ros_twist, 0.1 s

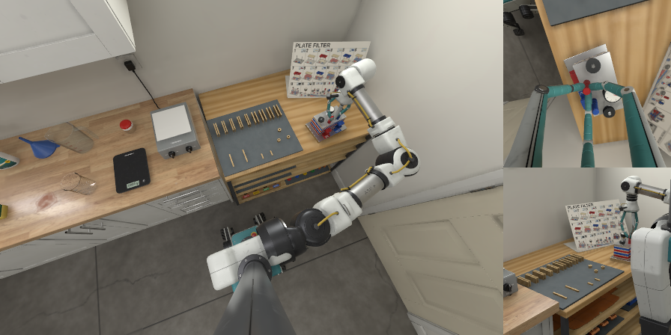R 476 -642 142, 0 -1 -100, 72 -69 1, 9, tips 0 -11 198, 8 5 198, -8 8 198. Base. Camera 66 -33 980, 34 -13 -93, -36 -93 -1

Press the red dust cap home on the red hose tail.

twist: {linear: {x: -0.002, y: -0.003, z: -0.019}, angular: {x: 0.00, y: 0.00, z: 0.00}}
gripper: {position: 0.029}
thumb: {thumb_x: 0.000, thumb_y: 0.000, thumb_z: 0.000}
index: {index_x: 0.000, index_y: 0.000, index_z: 0.000}
middle: {middle_x: 0.000, middle_y: 0.000, middle_z: 0.000}
cmd_vel: {linear: {x: 0.000, y: 0.000}, angular: {z: 0.00}}
